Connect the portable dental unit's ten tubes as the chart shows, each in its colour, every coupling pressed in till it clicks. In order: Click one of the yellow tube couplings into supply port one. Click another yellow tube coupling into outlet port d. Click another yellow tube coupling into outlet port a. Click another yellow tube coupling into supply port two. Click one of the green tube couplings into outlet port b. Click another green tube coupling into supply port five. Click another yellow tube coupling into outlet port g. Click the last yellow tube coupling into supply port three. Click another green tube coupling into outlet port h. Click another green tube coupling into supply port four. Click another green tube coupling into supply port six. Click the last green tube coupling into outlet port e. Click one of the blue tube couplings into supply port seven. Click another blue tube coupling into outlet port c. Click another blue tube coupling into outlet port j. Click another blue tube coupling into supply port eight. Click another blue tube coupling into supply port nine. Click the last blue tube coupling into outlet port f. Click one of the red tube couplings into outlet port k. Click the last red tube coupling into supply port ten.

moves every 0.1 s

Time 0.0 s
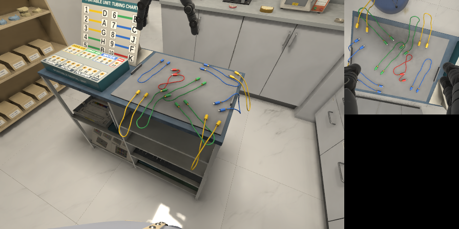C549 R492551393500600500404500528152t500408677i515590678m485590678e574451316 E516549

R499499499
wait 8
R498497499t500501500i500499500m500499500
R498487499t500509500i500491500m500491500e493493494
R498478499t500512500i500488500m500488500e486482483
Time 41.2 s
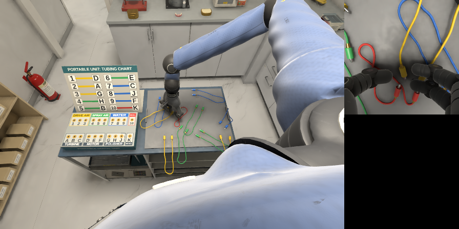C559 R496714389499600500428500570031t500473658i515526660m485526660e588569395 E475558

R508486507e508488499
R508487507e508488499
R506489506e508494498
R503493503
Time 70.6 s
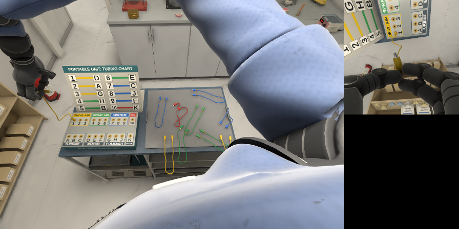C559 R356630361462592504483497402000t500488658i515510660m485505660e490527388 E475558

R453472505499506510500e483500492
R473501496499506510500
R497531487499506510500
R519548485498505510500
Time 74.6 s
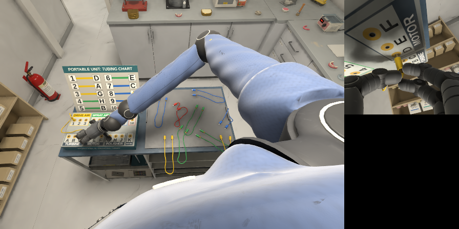C559 R379700345422561510463468413000t500489658i515510661m485505660e534602392 E475558

hold
Rt500506496i500493496
hold
R502504497t500507496i500492496m500495497
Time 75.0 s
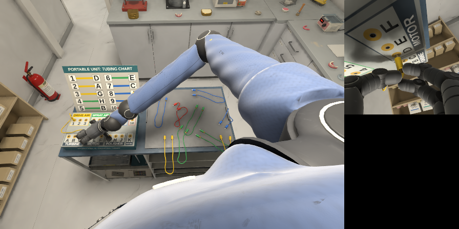C559 R379700345422561510463468413000t500489658i515510661m485504659e534602392 E475558

R502506497
R501507497
R501508497t500508495i500490495m500494497
R502509497e499502499
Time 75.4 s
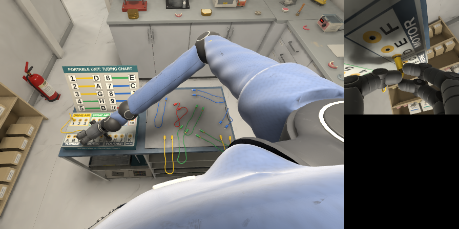C559 R379701345422561510464468413000t500489658i515511661m485505659e534603391 E475558

R502509497e499502499
R502508498t500509495i500490494m500493496e500503499
hold
Rt500510494i500489494m500492496
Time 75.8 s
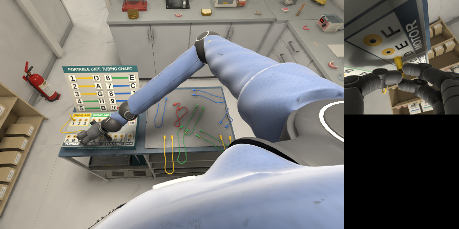C559 R379702345422561510464468413000t500489658i515510661m485505659e533603391 E475558

hold
R502505497m500492495
R502502497t500505496i500494495m500498497
R502500497t500494500i500504498m500509500
R502498497t500487503i500511499m500517501
R502497497t500486501i500513500m500518502
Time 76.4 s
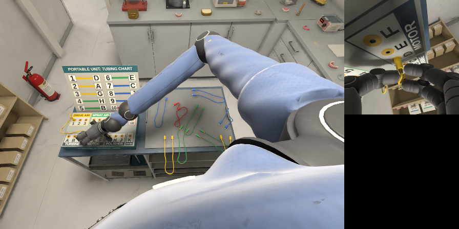C559 R380702344422562510463468413011t500482659i515516660m485515659e534603391 E475558

R502496498t500487501i500510501m500513501
R502495499t500495499m500505500
R504493498t500499500i500501500
R506490497t500502500
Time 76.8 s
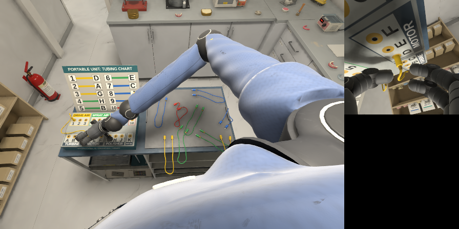C559 R381700344422562510463468413026t500474659i515523660m485523660e535602392 E475558

R508487498
R510485498e510489505
R509486498e509489505
R507488498e508491504
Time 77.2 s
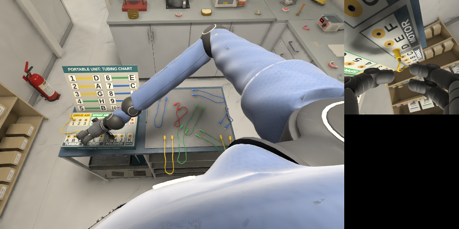C559 R385694344422562510463468413025t500476659i515523660m485523660e539598394 E475558

R503493498
hold
hold
R511494503501499499500
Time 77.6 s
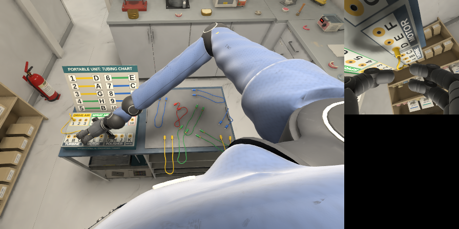C559 R387693344422562510464468413025t500476659i515523660m485523660e540597394 E475558

R524489507503497498500
R537487508506494495500e528473509
R546489508509491493500e529465510
R553494506511489491500e533464509
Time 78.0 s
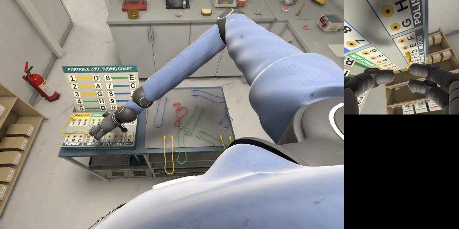C559 R405688348426567509471480406025t500476659i515523660m485523660e551586398 E475558

R558498503512488490500e535466506
R560499501512487489500e536467504
R560500501511486489500e537470501
R560500501511486489500e538470500
